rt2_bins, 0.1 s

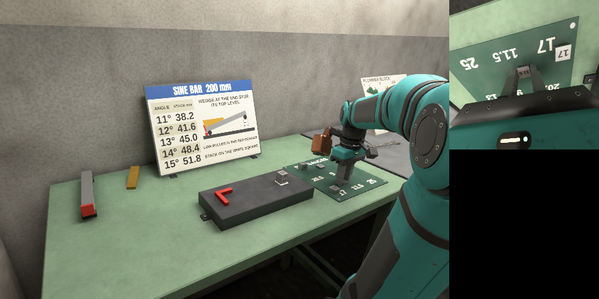R 245 -315 15, 0 0 -100, 28 96 0, 26. Camera -5 513 447, 64 -66 -39, -71 -70 2

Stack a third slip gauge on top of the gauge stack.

0 128 129 135 128 128 128 255
